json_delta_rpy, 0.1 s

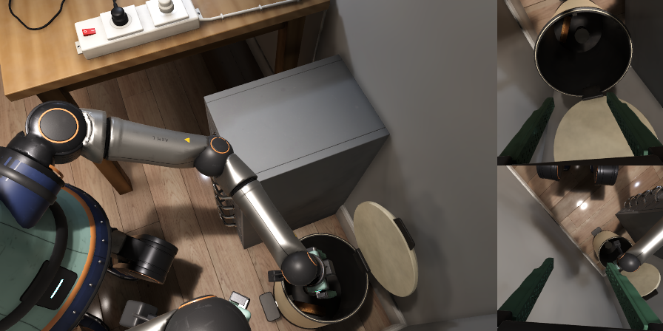R 472 40 897, 0 0 -100, 0 100 0, 80. L 613 275 487, 34 25 -91, -57 82 2, 80. Camera 501 50 1443, -17 40 -90, 92 40 0

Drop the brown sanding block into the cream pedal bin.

{"left": {"position": {"x": -1.3, "y": -1.9, "z": 8.1}}}
